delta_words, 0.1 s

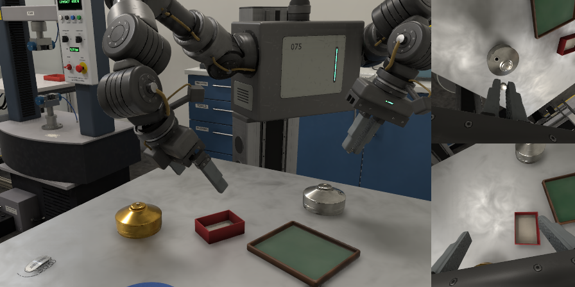R -34 274 679, 46 80 39, 66 -2 -75, 110. L 265 239 744, -40 91 14, -92 -38 -12, 11. Base. Camera 374, 0 30 95, 100 1 0

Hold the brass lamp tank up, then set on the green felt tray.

R left 55 down 3 near 18 tipaway 1 ccw 11 L right 0 tipaway 0 close 11 B500500500
